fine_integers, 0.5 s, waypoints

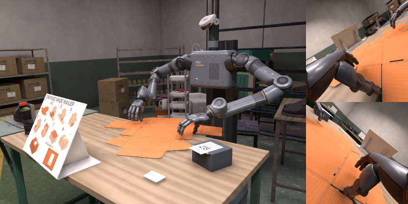R 495 -306 812, 32 9 -94, 88 33 34, 70, tips 28 1 122, 27 87 125, 6 87 125, -16 87 121. L 537 98 808, 23 -32 -92, -78 51 -37, 88, tips 49 13 118, 28 -92 125, 6 -92 125, -17 -92 121. Base. Camera 1585 752 1239, -75 -63 -21, -64 77 -4
49503,-30648,81155,16544,23822,3908,7003,2760,50,12237,2719,8679,12513,560,8728,12460,-1619,8710,12112,53734,9752,80795,-14041,26757,-6150,8837,4924,1277,11837,2770,-9205,12470,560,-9215,12464,-1667,-9247,12113,0,0,0

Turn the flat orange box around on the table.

50003,-30728,80648,16631,23689,3898,5247,1838,1057,12284,2693,8695,12512,560,8739,12463,-1658,8749,12113,54947,10139,80465,-13502,26381,-6177,7161,1343,-287,12403,2726,-8810,12466,560,-8884,12459,-1673,-8911,12106,-7,0,-23
